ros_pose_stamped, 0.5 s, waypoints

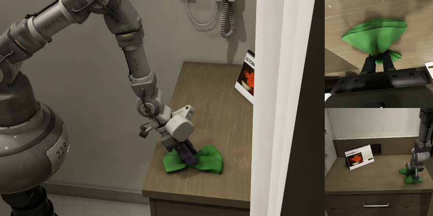R 544 49 867, 50 3 -86, -6 100 0, 24. Camera 731 -1055 1836, -19 80 -58, 98 20 -5
pose: {position: {x: 0.5435, y: 0.0495, z: 0.8668}, orientation: {x: -0.029, y: 0.965, z: 0.008, w: 0.260}}
gripper: {position: 0.0236}

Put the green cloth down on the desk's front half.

pose: {position: {x: 0.5438, y: 0.0488, z: 0.8648}, orientation: {x: -0.026, y: 0.966, z: 0.008, w: 0.256}}
gripper: {position: 0.0938}
